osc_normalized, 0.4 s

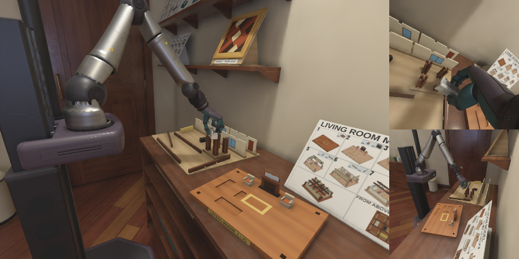R 564 26 157, 0 1 -100, 96 -30 0, 25, tips 15 27 124, 24 67 125, 6 67 125, -10 42 56, -22 41 51. Base. Camera 71 -690 460, 46 83 -32, 88 -48 2

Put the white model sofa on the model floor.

[-0.134, -0.373, 0.012, 0.003, -0.002, -0.440, 0.78, 0.000, 0.000, 0.000, 0.000, 0.000, 0.000, 0.000, 0.000, 0.000, 0.000, 0.000, 0.000, 0.000, 0.000, 0.000, 0.000, 0.000, 0.000]
